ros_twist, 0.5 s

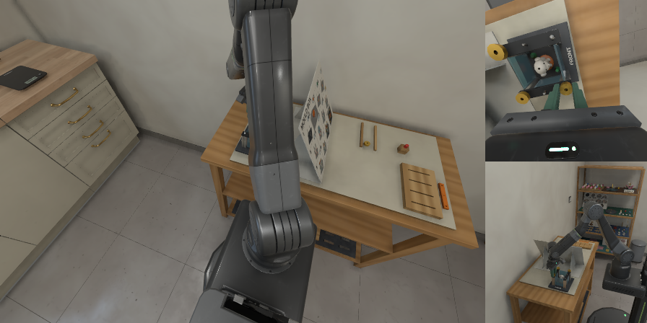R 526 216 124, 0 0 -100, 18 98 0, 23. Base. Camera -101 27 728, 53 20 -82, 35 -94 0

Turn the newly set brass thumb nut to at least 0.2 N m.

twist: {linear: {x: 0.001, y: 0.000, z: 0.000}, angular: {x: 0.00, y: 0.00, z: -2.21}}
gripper: {position: 0.000}
cmd_vel: {linear: {x: 0.000, y: 0.000}, angular: {z: 0.000}}
